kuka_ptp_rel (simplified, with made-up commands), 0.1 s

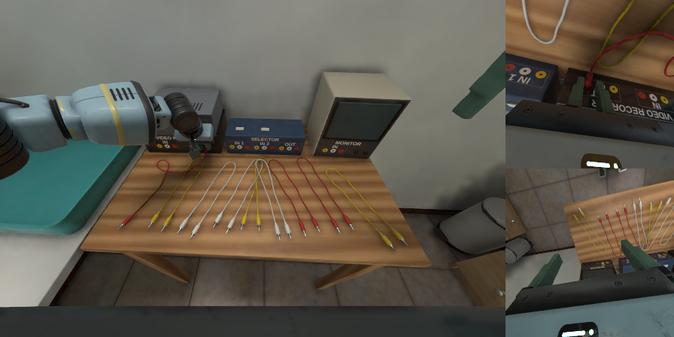R joints 162 61 -95 106 -60 115 -129, 401 -334 372, 0 0 -100, 0 100 0, 110. L joints 126 28 -112 81 79 -58 57, 674 180 64, 41 -1 -91, 2 100 0, 21. Torso joints 381. Base. Head 0 49. Camera 202 0 480, 66 0 -75, 0 -100 0

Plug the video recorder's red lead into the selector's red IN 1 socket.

R: PTP_REL {A1 -0.39, A2 0.13, A3 -0.19, A4 0.28, A5 -0.20, A6 -0.34, A7 -0.02}
L: PTP_REL {A1 0.78, A2 0.57, A3 -0.01, A4 0.76, A5 0.63, A6 -0.53, A7 -0.22}
SET_torso({t1 2.6})
